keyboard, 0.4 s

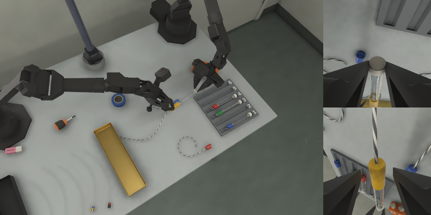R 85 898 455, 66 75 0, -57 50 65, 34. L 202 903 544, -37 87 -33, 65 -1 -76, 17. Camera 1812, 5 89 44, 100 -6 0

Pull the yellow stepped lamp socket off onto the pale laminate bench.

R> d6 f9 s1 L> x10
